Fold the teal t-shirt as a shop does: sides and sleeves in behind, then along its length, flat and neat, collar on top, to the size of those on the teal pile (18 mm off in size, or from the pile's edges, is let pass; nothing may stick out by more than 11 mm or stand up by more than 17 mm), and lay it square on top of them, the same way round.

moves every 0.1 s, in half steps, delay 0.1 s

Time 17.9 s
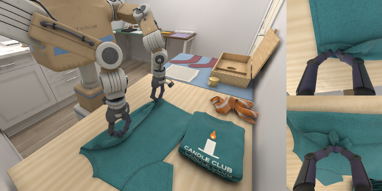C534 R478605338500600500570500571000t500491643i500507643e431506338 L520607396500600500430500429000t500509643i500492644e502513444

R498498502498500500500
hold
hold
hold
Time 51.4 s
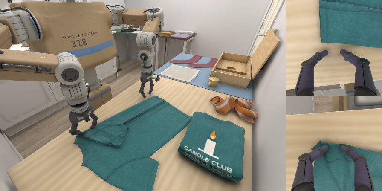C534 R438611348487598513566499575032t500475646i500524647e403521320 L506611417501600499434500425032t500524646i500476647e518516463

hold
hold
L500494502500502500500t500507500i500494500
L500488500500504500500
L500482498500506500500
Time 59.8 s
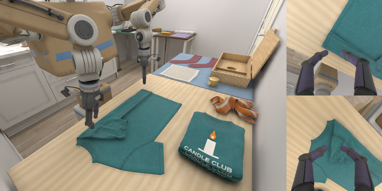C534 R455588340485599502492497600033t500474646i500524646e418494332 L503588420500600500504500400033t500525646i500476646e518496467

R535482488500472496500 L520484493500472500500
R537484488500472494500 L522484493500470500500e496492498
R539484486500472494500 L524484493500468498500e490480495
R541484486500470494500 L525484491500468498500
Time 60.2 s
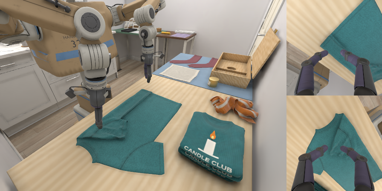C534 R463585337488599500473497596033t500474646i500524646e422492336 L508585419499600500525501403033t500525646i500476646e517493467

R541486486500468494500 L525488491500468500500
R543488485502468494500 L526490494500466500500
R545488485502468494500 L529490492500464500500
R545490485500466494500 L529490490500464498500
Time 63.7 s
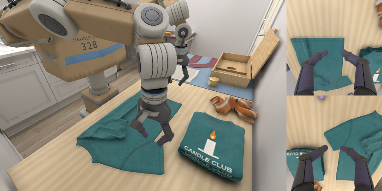C534 R509581313500600500418500557033t500474646i500524646e456501339 L544582398500600501582501442033t500525646i500476646e532494449

hold
hold
hold
hold
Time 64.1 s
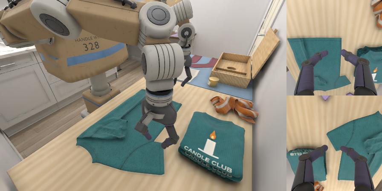C534 R509581312500600500418500557033t500474646i500524646e457501337 L544581397500600500582500442033t500525646i500476646e534494448

hold
hold
hold
hold
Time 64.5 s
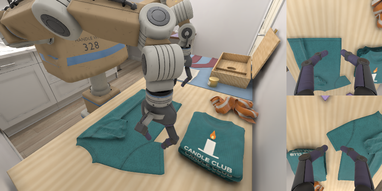C534 R509581312500600500418500558033t500474646i500524646e457501338 L544581397500600501582501442033t500525646i500476646e533494448

R494498504 L498498502
R496510504e502514502 L498510502e500524494
R496528504e500526500 L498528502e504548494
R494544504e500540498 L498544504e508568494
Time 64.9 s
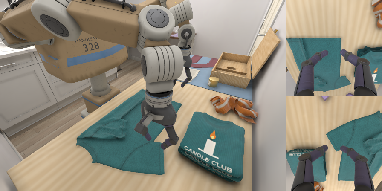C534 R509584312500600500418500558033t500474646i500524646e457503337 L544584397500600501582501442033t500525646i500476646e534499448

R494548502e502546496 L498550502e508570494
R494542502e502542498 L498542502e506560494
R496536502e502538500 L496534502e504552494
R496528504e502536500 L496528504e502550496
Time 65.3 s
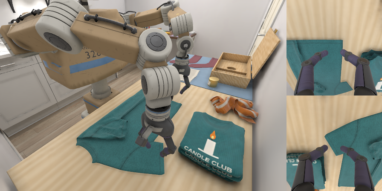C534 R509594312500600500418500558033t500474646i500524646e457510336 L544594397500600500582501442033t500525646i500476646e536511448

R496516504e502530502 L498518504e502542496
Le500522496
hold
hold
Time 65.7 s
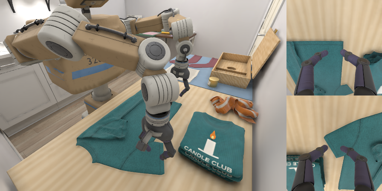C534 R509596312500600500418500558033t500474646i500524646e456512335 L545596397500600500582500442033t500525646i500476646e537516448

hold
hold
R496502502 L496502502
R496506502 L496506502
R496512502 L498510502e496502494
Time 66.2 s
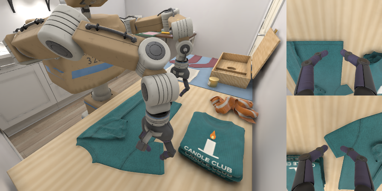C534 R509597312500600500418500558033t500474646i500524646e457513335 L544597397500600501582501442033t500525646i500476646e537517448

R496516500e512530505 L500516504e496498498
R496522500 L498520502
R498526500 L498524502
R498528500 L500526502e498510494
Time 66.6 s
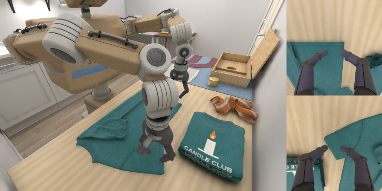C534 R509601312500600500418500558033t500474646i500524646e458518336 L544601397500600501582501442033t500525646i500476646e537517447

R498528500 L500528504e498508494
R496528498 L500528502e498506494
R496526498 L498526502e496508492
R496524500 L498522502
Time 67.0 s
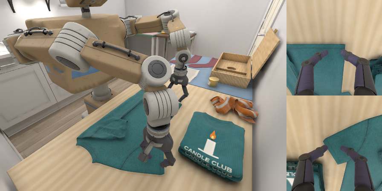C534 R510607311500600500418500558033t500474646i500524646e459523336 L545607397500600501582501442033t500525646i500476646e537519447

R498518502 L498518502
R496512502 L498514504
R496506502 L498508504
R496502502
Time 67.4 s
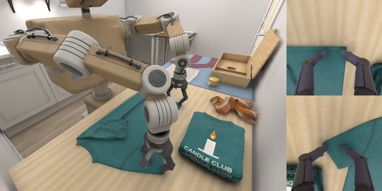C534 R510611310500600500418500558033t500474646i500524646e459526336 L545611397500600501582501442033t500525646i500476646e537520447

hold
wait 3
Ri500501500 L498498502
R494500504 L498500502
R494502504 L498502502
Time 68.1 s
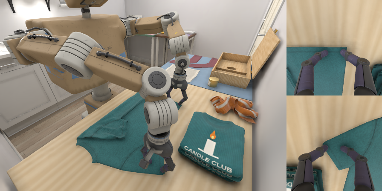C534 R510612310500600500418500558034t500475646i500525646e459526337 L545612397500600501582501442033t500525646i500476646e537521446

R494504504i500501501
Rt500499500 L498502502i500499501
R494504502i500502501
Ri500501500 Li500500501
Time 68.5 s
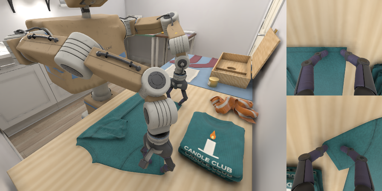C534 R510612310500600500418500558033t500474646i500524646e459526337 L545612397500600500582500442033t500525646i500476646e537521446

R494504504t500507499i500490498 L498504504t500493499i500509498
R492504506t500515496i500479493 L496504504t500486496i500519494
R492502506t500523491i500468486 L494502504t500478491i500531486
R490500505t500524489i500468483 L494500506t500477490i500532484
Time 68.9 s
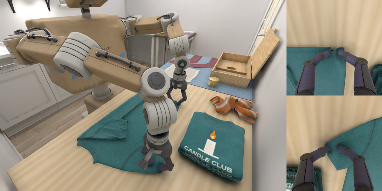C534 R510613310500600500418500558000t500489641i500506640e459526336 L545612397500600501582501442002t500511642i500493641e537521446

R490498505t500514495i500482492 L494498506t500487495i500518492
R490500505t500510497i500487495 L494498506t500490497i500514494
R492502506i500487495 L494500506t500491497i500513495
R490502507 L494502506t500489496i500515493
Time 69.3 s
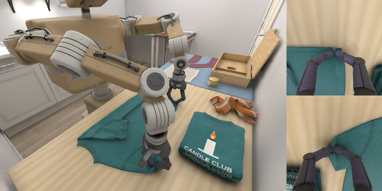C534 R509613311501600500418501558000t500489642i500505641e458525335 L544612398500600500582500442001t500510643i500493642e537521447

R490504507t500511496i500486494 L494502506
R490504505t500514494i500482491 L494504506500500500500t500486494i500519490
R490504507t500519491i500476486 L494504506t500481491i500526485
R490504507t500521489i500474484 L494502506t500480490i500527484
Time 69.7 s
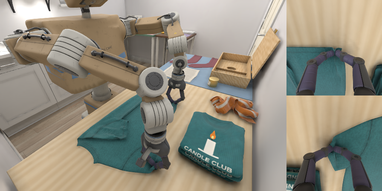C534 R508613312501600499418501557000t500489643i500505642e457524333 L543612398500600500582500442000t500510643i500493643e538521448

R490504507 L494502506t500479489i500528483
R488504507 L492504506i500529482
L492504506
R490502505 L492502506
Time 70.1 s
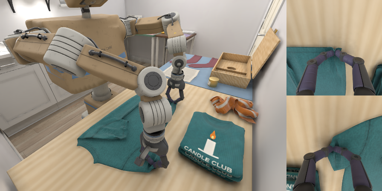C534 R508613312501600499418501558000t500490643i500505642e456523332 L542612399500600500582500442000t500510643i500493643e538521448

L494502506
R492504506
hold
R494504504
